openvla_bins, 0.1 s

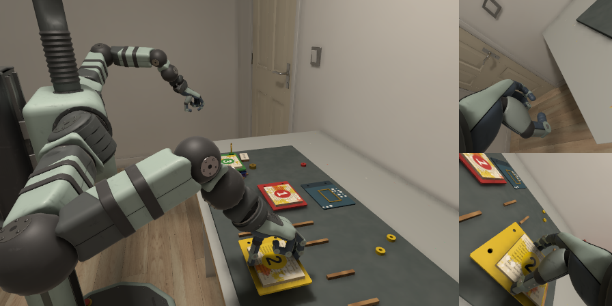R 87 199 561, 3 92 40, 97 -12 19, 75, tips 13 -7 104, 20 81 105, 5 81 105, -8 34 49. L -156 -184 1299, 2 92 39, -82 24 -52, 17, tips 14 -19 90, 14 -60 91, 6 -36 63, -8 -34 56. Base. Camera 469, -2 -92 -39

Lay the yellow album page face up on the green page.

124 119 144 128 128 128 191 128 128 128 128 128 128 128 128 128 128 128 128 128 128 128 128 128 128 56 128 128 128 128 128 128 128 128 128 128 128 128 128 128 128
